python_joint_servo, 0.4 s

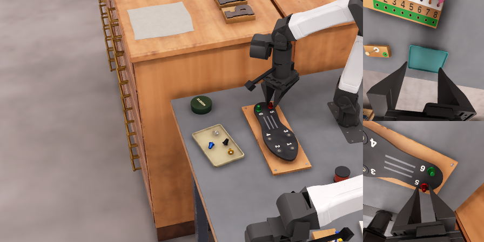R joints -28 -10 129 61 90 115, 287 -376 833, 0 0 -100, 61 -79 0, 25. L joints 0 24 78 77 88 2, 396 295 889, 1 -4 -100, -4 100 -4, 75. Camera 725 1032 2048, -8 -75 -66, -99 16 -6
right.servo_j([-0.487, -0.172, 2.255, 1.060, 1.575, 2.001])
right.gripper.move(0.025)
left.servo_j([-0.008, 0.417, 1.368, 1.352, 1.531, 0.033])
left.gripper.move(0.075)

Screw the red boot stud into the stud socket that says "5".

right.servo_j([-0.501, -0.127, 2.223, 1.052, 1.565, 1.715])
